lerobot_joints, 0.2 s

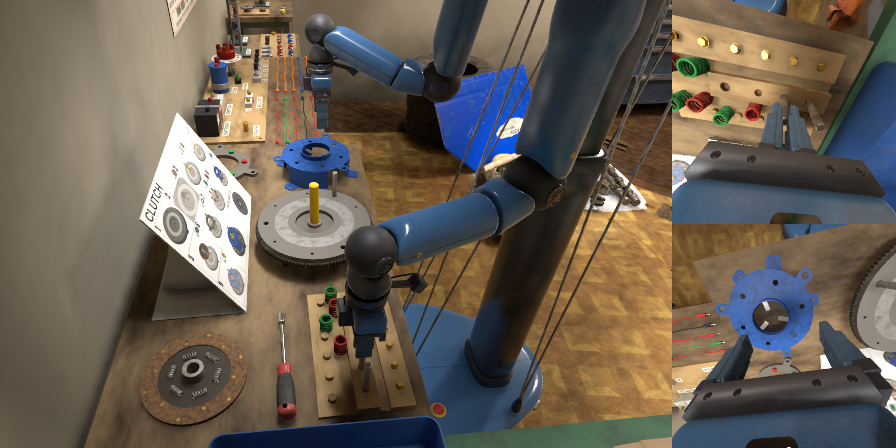R joints 22 -1 114 0 -113 -22, 394 -342 200, 0 0 -100, 0 100 0, 94. L joints 22 -6 98 0 -92 -21, 373 338 84, 0 1 -100, -3 100 1, 11. Torso joints 832. Base. Camera 478 809 742, -9 -78 -63, -99 10 1
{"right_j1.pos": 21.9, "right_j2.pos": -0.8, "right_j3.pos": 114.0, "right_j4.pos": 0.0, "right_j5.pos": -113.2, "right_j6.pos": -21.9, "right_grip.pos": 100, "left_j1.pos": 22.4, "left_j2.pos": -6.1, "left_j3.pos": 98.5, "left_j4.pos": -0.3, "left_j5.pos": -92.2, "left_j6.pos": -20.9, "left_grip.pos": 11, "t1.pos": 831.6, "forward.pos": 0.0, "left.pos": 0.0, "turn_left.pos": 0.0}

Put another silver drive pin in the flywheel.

{"right_j1.pos": 21.9, "right_j2.pos": -0.8, "right_j3.pos": 114.0, "right_j4.pos": 0.0, "right_j5.pos": -113.2, "right_j6.pos": -21.9, "right_grip.pos": 100, "left_j1.pos": 22.4, "left_j2.pos": -6.2, "left_j3.pos": 99.2, "left_j4.pos": -0.3, "left_j5.pos": -92.8, "left_j6.pos": -20.8, "left_grip.pos": 0, "t1.pos": 831.7, "forward.pos": -0.2, "left.pos": 0.0, "turn_left.pos": 0.0}
